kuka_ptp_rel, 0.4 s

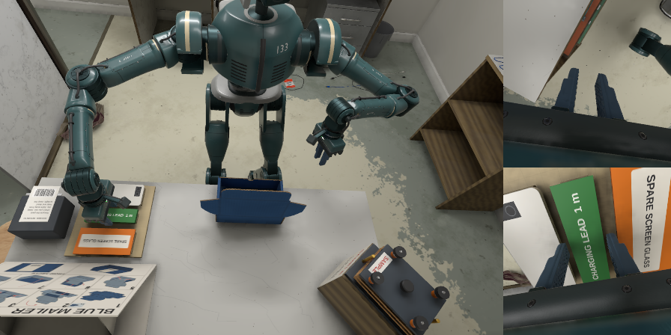R joints 76 64 -83 75 86 -84 -75, 493 -464 846, -2 0 -100, 100 -7 -2, 51. L joints 63 59 -61 135 76 -101 -4, 348 215 915, 13 1 -99, -96 -26 -13, 24. Torso joints 352. Base. Camera 847 -142 1687, -51 13 -85, 8 99 10

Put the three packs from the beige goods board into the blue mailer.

R: PTP_REL {A1 -0.95, A2 -0.40, A3 -0.11, A4 -0.72, A5 -0.06, A6 1.00, A7 0.13}
R: GRIP(44.0)
L: PTP_REL {A1 0.01, A2 -0.05, A3 -0.01, A4 -0.04, A5 0.00, A6 -0.03, A7 0.00}
